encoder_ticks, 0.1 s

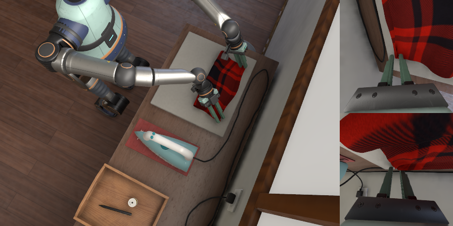R joints 94 -7 -127 35 -109 57 -97, 732 -102 885, 70 -32 -64, 41 91 -2, 19. L joints 97 13 -115 38 -79 52 -67, 726 182 888, 51 -4 -86, -86 6 -51, 14. Torso joints 265. Camera 657 -479 2002, -11 26 -96, 90 44 1
3123,1963,605,2448,811,2698,949,19,3152,2193,741,2479,1152,2645,1282,14,265

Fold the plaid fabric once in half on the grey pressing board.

3123,1963,606,2449,811,2698,948,20,3152,2193,741,2480,1152,2645,1283,14,265
